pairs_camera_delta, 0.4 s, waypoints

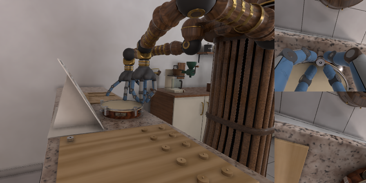R -62 39 1082, -3 99 12, -7 12 -99, 195, tips 0 -137 159, 138 0 162, 0 139 161, -138 0 162. L 30 42 886, -3 99 15, 98 6 -19, 27, tips 0 23 179, 23 0 178, 0 -24 179, -23 0 179. Base. Camera 1121, 3 -99 -16

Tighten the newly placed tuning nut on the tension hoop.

R: position x=+1 y=+3 z=+1 rotation rx=+2.2 ry=+0.3 rz=+0.1 thumb thumb_x=+0 thumb_y=-1 thumb_z=+0 index index_x=+0 index_y=+0 index_z=+0 middle middle_x=+1 middle_y=-7 middle_z=+4 ring ring_x=-1 ring_y=+0 ring_z=+0 | L: position x=+0 y=+0 z=+0 rotation rx=+1.5 ry=-42.6 rz=-6.9 grip=+1 thumb thumb_x=+0 thumb_y=+0 thumb_z=+0 index index_x=+0 index_y=+0 index_z=+0 middle middle_x=+0 middle_y=+0 middle_z=+0 ring ring_x=+0 ring_y=+0 ring_z=+0 | base forward=+1 left=+0 turn_left=+0.0
